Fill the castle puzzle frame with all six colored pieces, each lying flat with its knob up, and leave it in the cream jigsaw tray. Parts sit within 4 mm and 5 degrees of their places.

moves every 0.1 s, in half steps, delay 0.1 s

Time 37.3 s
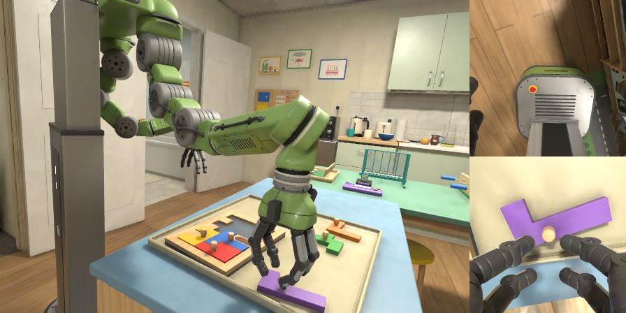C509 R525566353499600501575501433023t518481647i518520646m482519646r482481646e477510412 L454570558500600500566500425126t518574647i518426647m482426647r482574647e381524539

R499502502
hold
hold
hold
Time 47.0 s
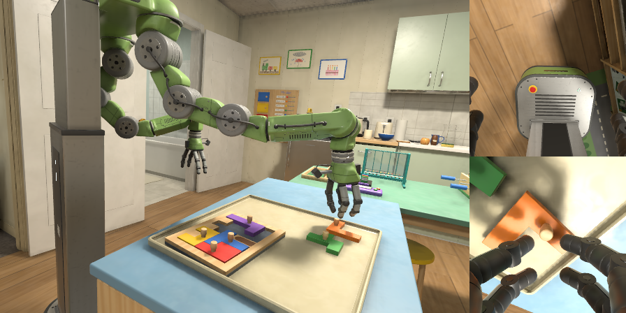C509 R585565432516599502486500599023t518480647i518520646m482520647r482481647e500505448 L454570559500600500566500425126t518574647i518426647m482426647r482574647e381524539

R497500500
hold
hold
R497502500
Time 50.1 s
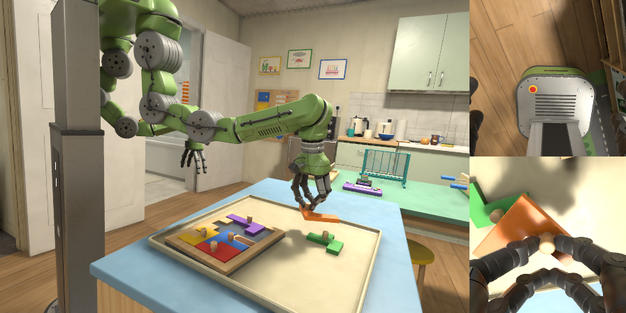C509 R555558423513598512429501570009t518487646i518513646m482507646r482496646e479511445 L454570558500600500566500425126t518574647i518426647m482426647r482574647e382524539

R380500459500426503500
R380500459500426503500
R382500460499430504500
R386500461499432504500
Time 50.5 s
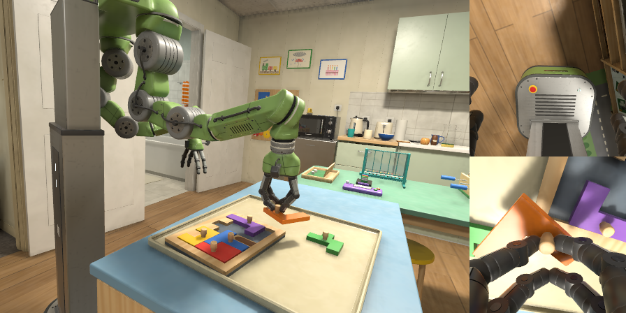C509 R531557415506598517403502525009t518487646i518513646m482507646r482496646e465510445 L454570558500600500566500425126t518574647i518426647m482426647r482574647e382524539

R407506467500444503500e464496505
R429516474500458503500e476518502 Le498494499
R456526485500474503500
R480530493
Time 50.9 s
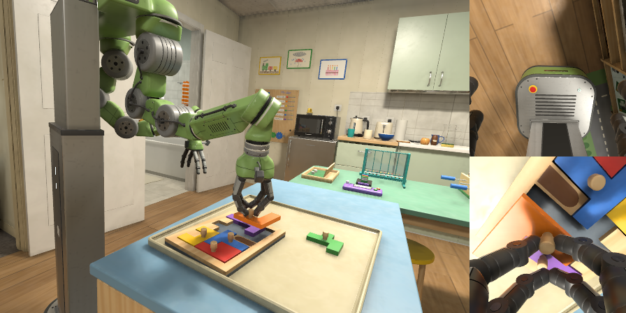C509 R514560409499599517401501489009t518487646i518513646m482507646r482496646e456509446 L454570558500600500566500425126t518574647i518426647m482426647r482574647e382524539

R491530498499496502500
R496520499
R497510500
hold
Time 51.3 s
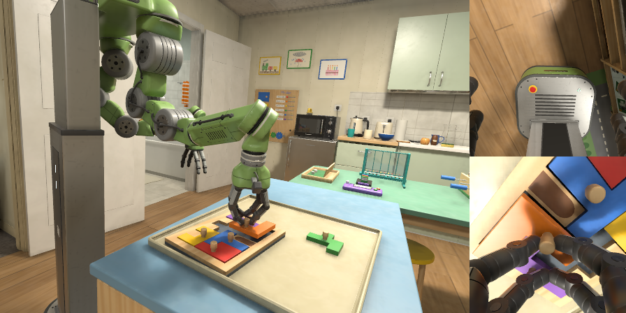C509 R512565408497599517401500486009t518487646i518513646m482507646r482496646e455512447 L454570558500600500566500425126t518574647i518426647m482426647r482574647e382524539

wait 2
R498500503
R498502503500502500500
R496504502
R497506500
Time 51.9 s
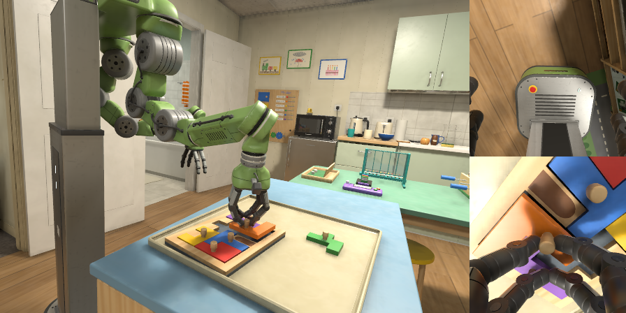C509 R512566408498599517401500487009t518487646i518513646m482507646r482496646e455513447 L454570558500600500566500425126t518574647i518426647m482426647r482574647e382524539

R497508500
R497508500
R497506500
R499504502
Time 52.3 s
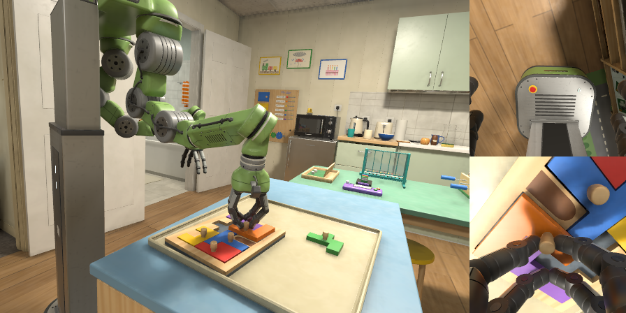C509 R512568408497599517401500487009t518487646i518513646m482507646r482496646e455514447 L454570558500600500566500425126t518574647i518426647m482426647r482574647e382524539

hold
hold
R498498499
hold
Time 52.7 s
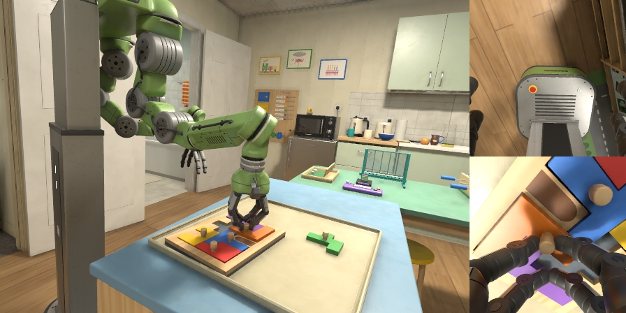C509 R512568408497599517401500487009t518487647i518512646m482507646r482496646e455514447 L454570558500600500566500425126t518574647i518426647m482426647r482574647e382524539

hold
R497502500
R497506500t500509497i500487495m500488495r500512495
R498506499t500503499i500495498m500496498r500504498
Rt500499500i500501500m500501500r500499500
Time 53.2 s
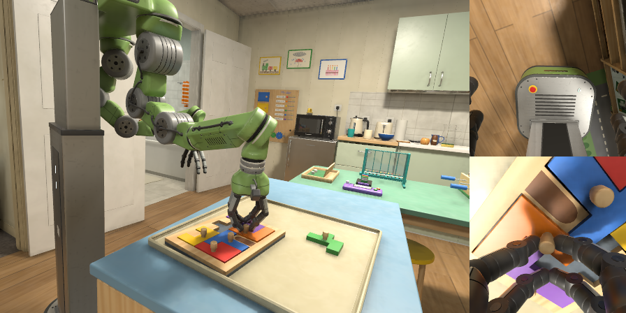C509 R512569408498599517401500487010t518487647i518513647m482507646r482495646e455515447 L454570558500600500566500425126t518574647i518426647m482426647r482574647e382524539

R498498499i500501500m500501500
Rt500498500i500502500m500502500r500498500
Rt500498500i500502500m500502500r500498500
Rt500495500i500505500m500507500r500493500
Rt500495500i500505500m500510500r500488500
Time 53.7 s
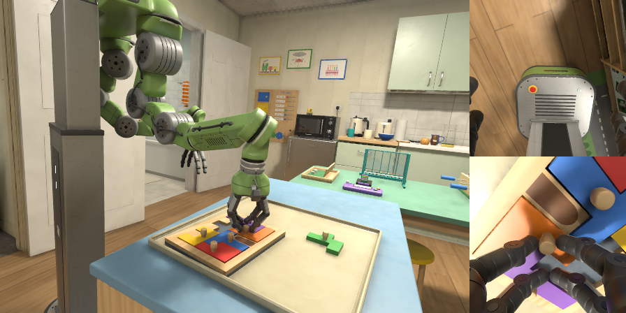C509 R512570408498599517401500487016t518484647i518516647m482510646r482493646e455515447 L454570558500600500566500425126t518574647i518426647m482426647r482574647e382524539

Rt500497500i500503500
hold
R497492500
R497480500
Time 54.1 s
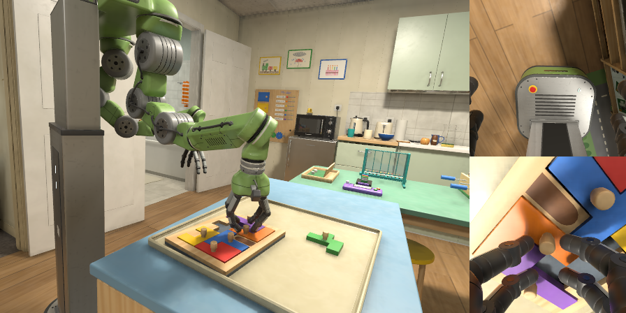C509 R512569408498599517401500487023t518480647i518519647m482519646r482482646e455515447 L454570558500600500566500425126t518574647i518426647m482426647r482574647e382524539

R500468500500502500500r500499500
R509462502500506500500
R523468503498512499500
R548482506496526499500
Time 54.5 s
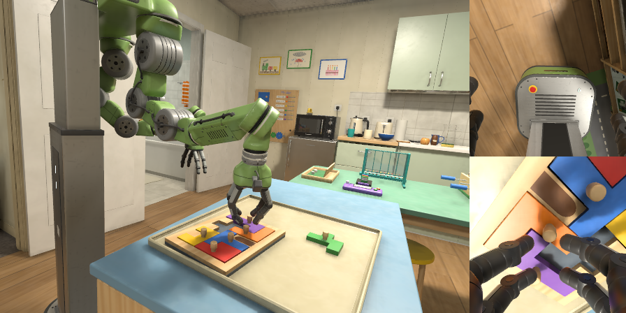C509 R514563408498599517400500490023t518480647i518519647m482519646r482481647e456512447 L454570558500600500566500425126t518574647i518426647m482426647r482574647e382524539

R575494507494540501500
R601500509492554501500
R617500508490562500500
R624500509489566502500
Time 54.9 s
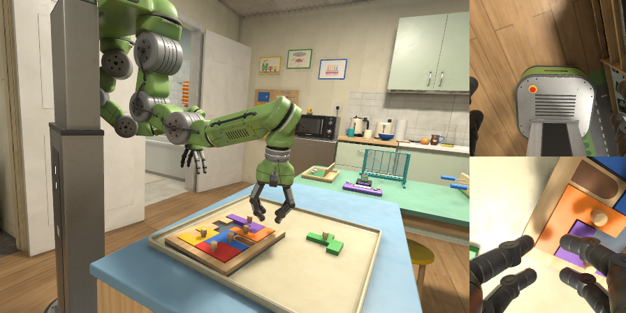C509 R531562410501599512402499522023t518480647i518519647m482519646r482481647e465514444 L454570558500600500566500425126t518574647i518426647m482426647r482574647e382524539

R625498507489566502500
R622498508489564502500
R609500505490560503500
R586506503493548502500
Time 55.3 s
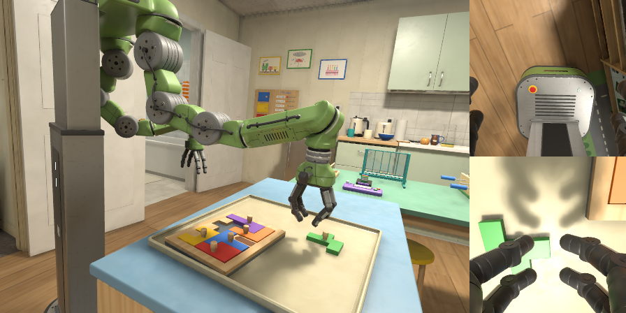C509 R557563411501600503422498563023t518480647i518519647m482519646r482481647e484512440 L454570558500600500566500425126t518574647i518426647m482426647r482574647e381524539

R560512503494534501500
R532516501496518499500
R510514500498508496500
hold
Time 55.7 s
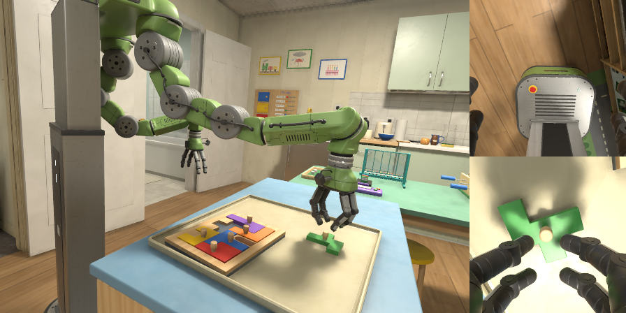C509 R569566411499600500438499578023t518480647i518519647m482519646r482481647e497506439 L454570558500600500566500425126t518574647i518426647m482426647r482574647e381524539

hold
R498498499
R498500499500500500500
hold
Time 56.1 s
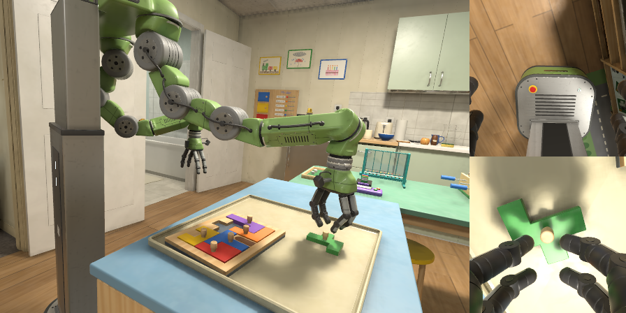C509 R569567411500600500438500579023t518480647i518519647m482519646r482481647e497507439 L454570559500600500566500425126t518574647i518426647m482426647r482574647e381524539

R497498500
R497498500
R497504500
R496510499t500506500i500495500m500496500r500504500
R496518499i500494500r500505500
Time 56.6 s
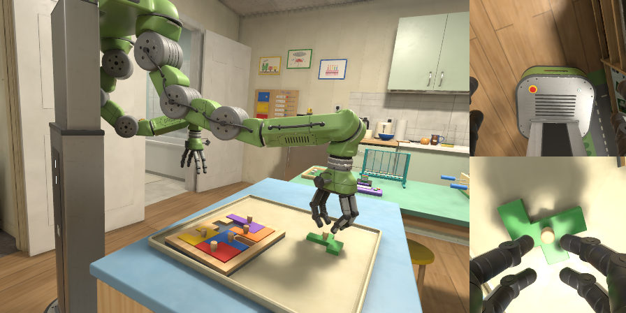C509 R569567411500600500438500579023t518480647i518519647m482519646r482481647e497507439 L454570559500600500566500425126t518574647i518426647m482426647r482574647e381524539

R497522500t500506499m500496500r500505500
R497518500t500506499i500494499m500496500r500505500
R497508500t500506500i500499500m500496500r500505500
R497502500t501500500m500496500r500505500
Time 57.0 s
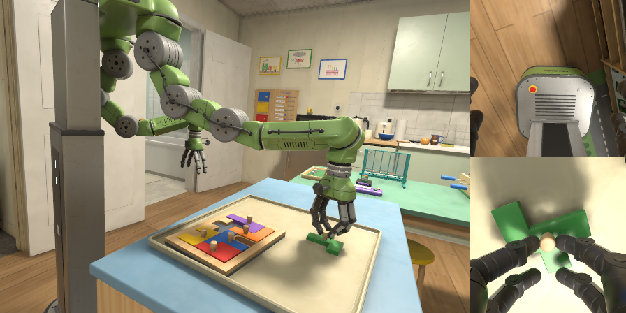C509 R569572411500600500438500579012t518486647i518514647m482515646r482486647e497508439 L454570558500600500566500425126t518574647i518426647m482426647r482574647e381524539

Rt500499499m500495500r500505500
Rt500499499r500505500
Rm500495500r500505500
Rm500495500r500504500
